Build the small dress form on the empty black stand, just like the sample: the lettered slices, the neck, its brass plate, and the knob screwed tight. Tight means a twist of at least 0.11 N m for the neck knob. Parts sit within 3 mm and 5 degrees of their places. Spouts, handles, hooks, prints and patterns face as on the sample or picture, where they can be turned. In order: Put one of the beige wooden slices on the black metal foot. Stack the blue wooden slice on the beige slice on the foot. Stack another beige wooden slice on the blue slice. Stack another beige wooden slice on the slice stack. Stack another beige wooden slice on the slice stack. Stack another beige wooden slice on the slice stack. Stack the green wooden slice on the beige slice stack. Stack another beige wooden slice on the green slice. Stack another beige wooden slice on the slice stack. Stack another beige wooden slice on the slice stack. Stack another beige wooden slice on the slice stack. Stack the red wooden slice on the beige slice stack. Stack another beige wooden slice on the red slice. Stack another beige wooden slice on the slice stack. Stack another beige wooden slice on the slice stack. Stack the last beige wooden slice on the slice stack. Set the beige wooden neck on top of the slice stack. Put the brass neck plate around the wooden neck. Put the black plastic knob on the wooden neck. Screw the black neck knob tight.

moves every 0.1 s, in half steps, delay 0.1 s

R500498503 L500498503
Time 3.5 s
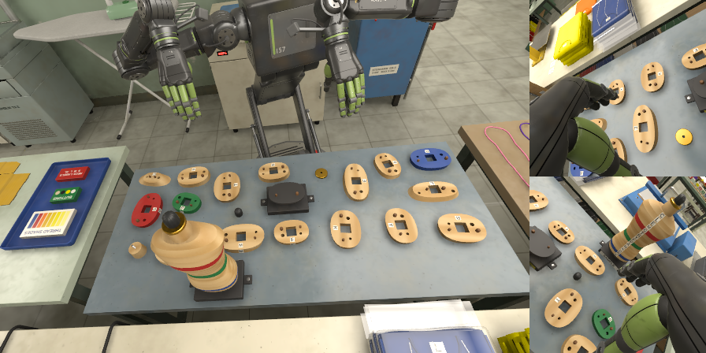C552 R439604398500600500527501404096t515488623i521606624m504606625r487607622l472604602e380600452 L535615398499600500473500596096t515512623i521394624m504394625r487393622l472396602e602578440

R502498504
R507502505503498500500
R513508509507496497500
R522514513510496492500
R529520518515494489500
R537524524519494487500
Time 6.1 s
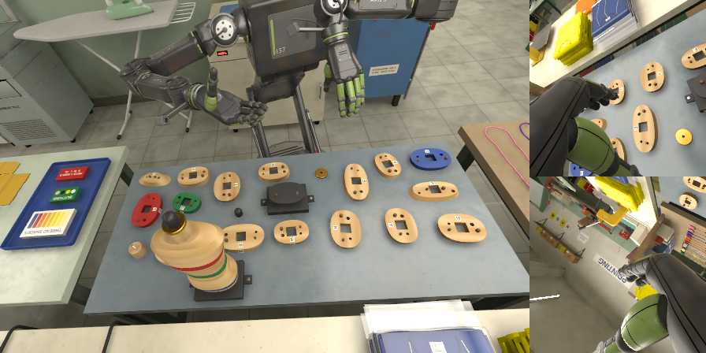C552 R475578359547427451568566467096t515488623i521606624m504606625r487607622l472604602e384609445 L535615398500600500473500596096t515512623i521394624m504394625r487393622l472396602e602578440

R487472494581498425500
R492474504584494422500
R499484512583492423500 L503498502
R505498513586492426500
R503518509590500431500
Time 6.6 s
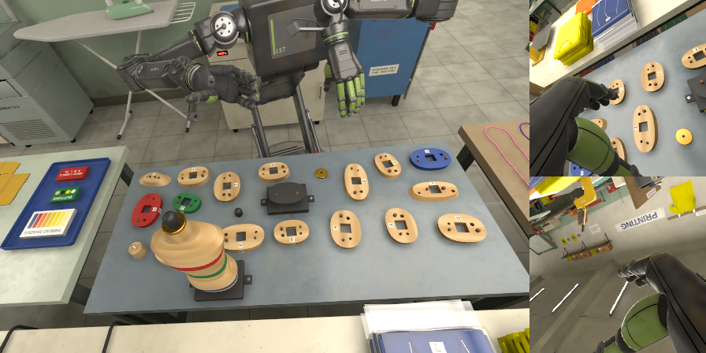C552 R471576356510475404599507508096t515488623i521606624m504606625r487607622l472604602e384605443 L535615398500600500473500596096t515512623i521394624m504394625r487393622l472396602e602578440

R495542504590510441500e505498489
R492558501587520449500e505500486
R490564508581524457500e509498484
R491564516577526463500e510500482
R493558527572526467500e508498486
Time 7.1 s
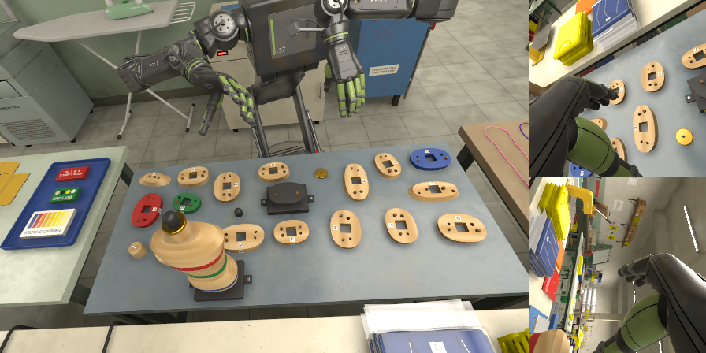C552 R468594358499552414590464477096t515488623i521606624m504606625r487607622l472604602e386604439 L535615398500600500473500596096t515512623i521394624m504394625r487393622l472396602e602578440

R496552534567528474500e506494485
R495544538562528477500e510494482
R496538541557526481500e508496486
R496532544549526485500e505494489
R495526543544524489500e508492489
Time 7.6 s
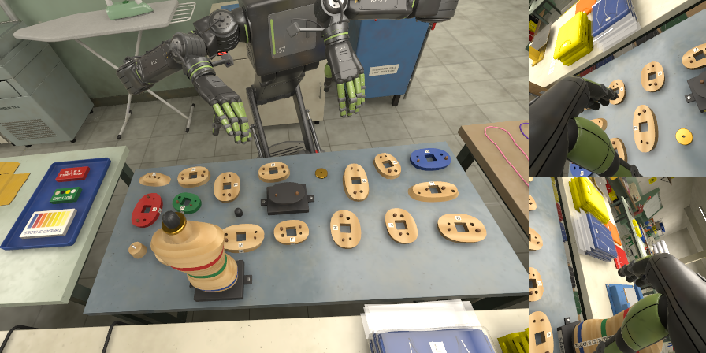C552 R466609369497590457572472437096t515488623i521606624m504606625r487607622l472604602e388603435 L535615398500600500473500596096t515512623i521394624m504394625r487393622l472396602e602578440

R496520541539522493500e505496489
R495516535535520495500e504492491
R494512533528518498500e507494490
R495508528523516499500e506496492
R497506525517512500500
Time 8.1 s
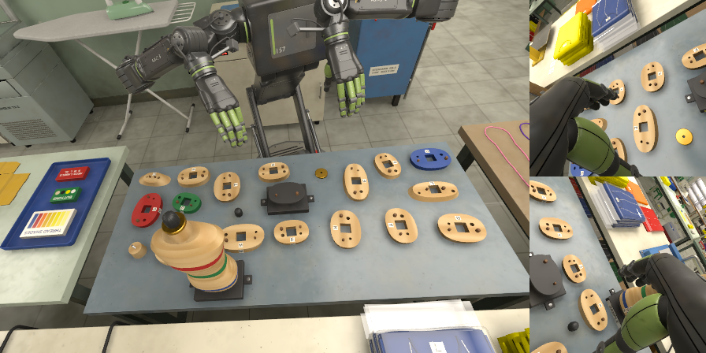C552 R464614379497599487558491419096t515488623i521606624m504606625r487607622l472604602e389601433 L535615398500600500473500596096t515512623i521394624m504394625r487393622l472396602e602577440

R499502519513508499500
R499500512507506500500
R500500507504504501500
hold
hold
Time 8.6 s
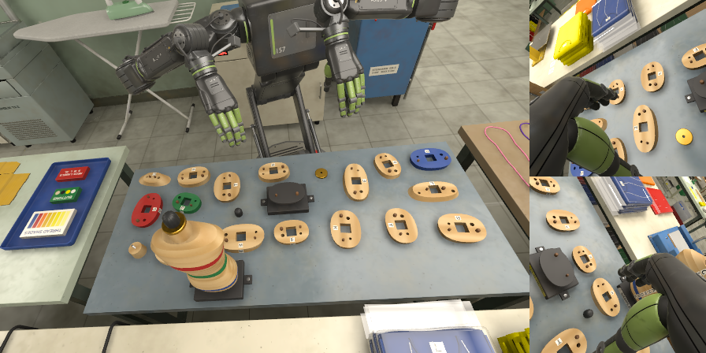C552 R464615382496600494553497416096t515488623i521606624m504606625r487607622l472604602e389601432 L535615398500600500473500596096t515512623i521394624m504394625r487393622l472396602e602577440

R502496501
hold
R508502499500498500500t500503501i500499500m500499500r500497500l500498501
R524514490500494500500t500512503i500494502m500496500
R546528476497490500500t500505501i500497501m500498500
R568544462496482502500t500499500i500499500m500498500
R582554452496476502500
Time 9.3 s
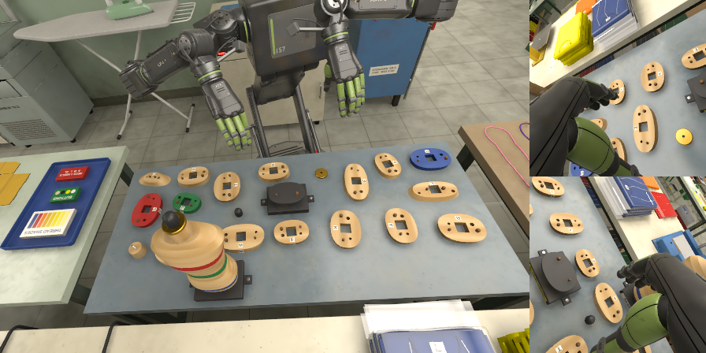C552 R471620378497600493558496419092t515495625i521601626m504604625r488604622l472602603e396606425 L535615398500600500473500596096t515512623i521394624m504394625r487393622l472396602e602577440

R589556450493472503500
R589558450492468501500
R588558451492464501500
R586558453492464504500
R588558451491464506500
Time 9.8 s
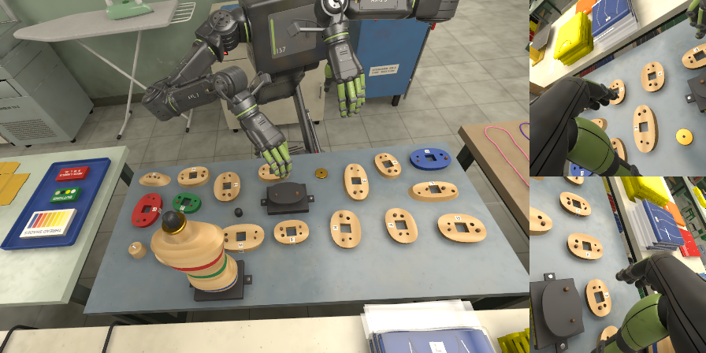C552 R494636363497599487580495440095t515491624i521598626m504603625r488604622l472602603e414617412 L535615398500600500473500596096t515512623i521394624m504394625r487393622l472396602e602577440

R588558451492462504500
R588558451492462504500
R586556450491464506500 L500498503
R587556449491466506500
R589556450492468504500
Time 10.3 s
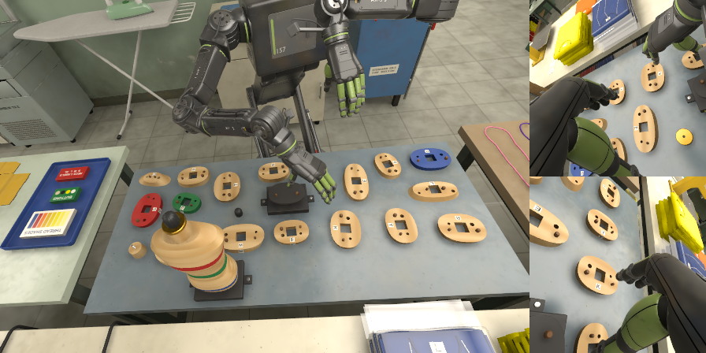C552 R518652348497598479595497470095t515491624i521598626m504603625r488604622l472602603e438622404 L535615398500600500473500596096t515512623i521394624m504394625r487393622l472396602e602577440

R588556451494472505500
R576548458495478504500
R556534468496486502500
R533520481497492500500
R513506492
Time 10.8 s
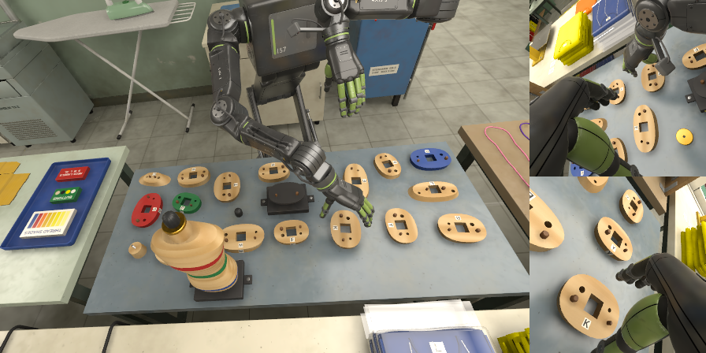C552 R538665336497597475599500490095t515491624i521598626m504603625r488604622l472602603e464621402 L535615398499600500473500596096t515512623i521394624m504394625r487393622l472396602e602577440

hold
hold
hold
hold
hold
R499496504
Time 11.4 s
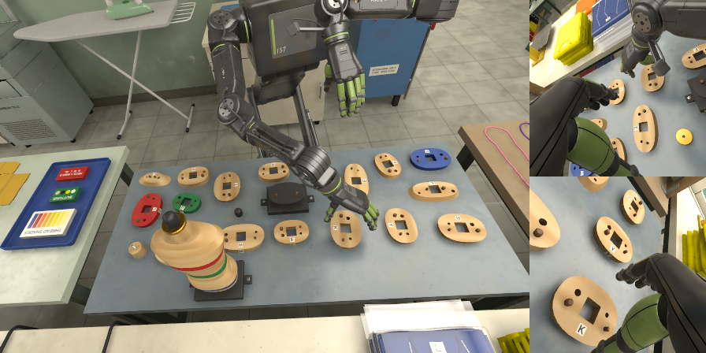C552 R538665335498597475600500491095t515491624i521598626m504603625r488604622l472602603e464621402 L535615398499600500473500596096t515512623i521394624m504394625r487393622l472396602e602577440

R499494504
hold
hold
hold
R498514503
R495532507
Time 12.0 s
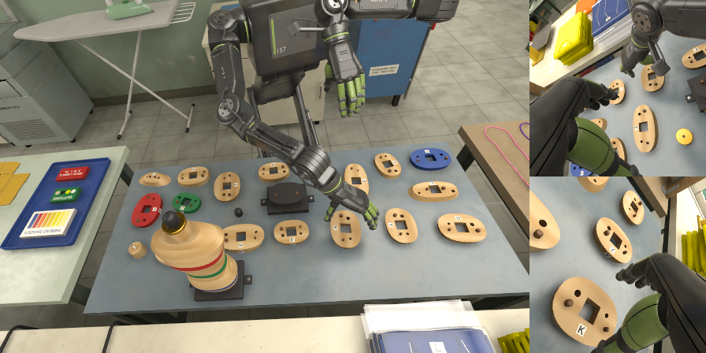C552 R538665336498597474600500491095t515491624i521598626m504603625r488604622l472602603e464621402 L535615398499600500473500596096t515512623i521394624m504394625r487393622l472396602e602577440

R495542507
R498542503
R499538502
R500530503
R499516504
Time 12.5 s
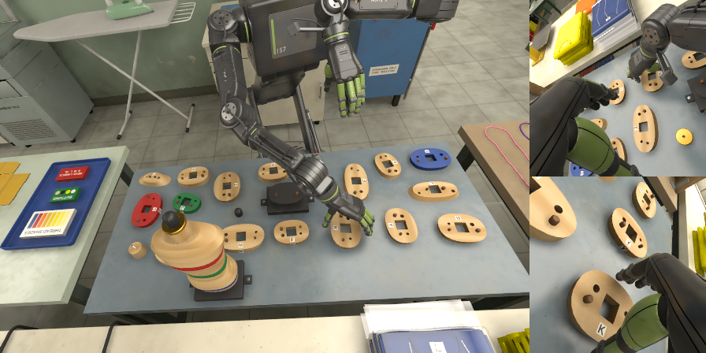C552 R538676336498597475600500490095t515491624i521598626m504603625r488604622l472602603e466626405 L535615398499600500473500596096t515512623i521394624m504394625r487393622l472396602e602577440

Ri500505499
Ri500506498
Ri500504499
Rt500507500i500496500m500494500r500494500l500498501 L503500502t500499500r500502500l500501501
Rt500513500i500486500m500488500r500488500l500493503 L516508501t500494502i500503501m500502500
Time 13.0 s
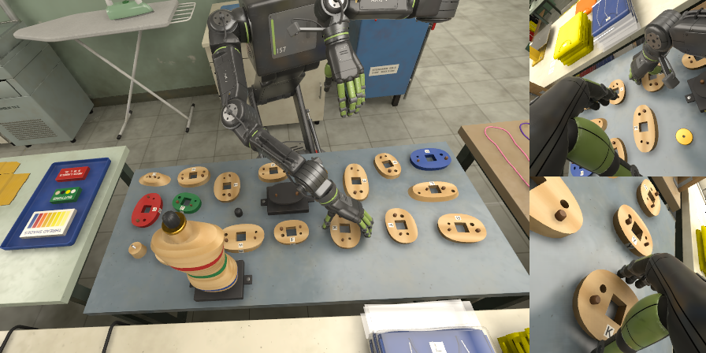C552 R538678336498597475600500490096t515491624i521604625m504603625r488603622l472602603e465626405 L535615398499600500473500596096t515512623i521394624m504394625r487393622l472396602e602577440

Rt500512500m500488500r500488500 L536520501500502500500t500498501i500502501
Rt500506500i500490500m500490500r500490500l500494503 L563534500500504500500t500501500i500501500
Rt500513501i500497501m500499500r500498500l501496502 L584546498500506500500
Rt500528500i500490502m500496500r500498500 L596552499500508500500t500501500
Rt501541497i500484502m500493500r500499500 L600556499500510500500e576540577
